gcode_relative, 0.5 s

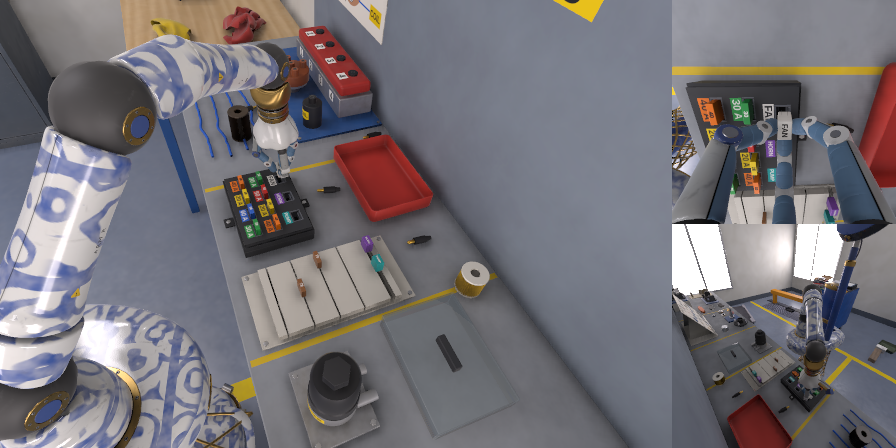R 380 466 79, 2 7 -100, 96 -28 0, 10, tips 0 -13 145, 12 8 146, -9 6 144. Camera 384 -188 677, 13 62 -77, 99 -14 5

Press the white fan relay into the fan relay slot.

G91 G1 X-1.6 Y-0.6 Z-5.1 A0.0 B0.0 C1.0 S33.9
M100 (index) 0.1 -0.2 -1.0
M100 (middle) -0.4 0.0 1.5
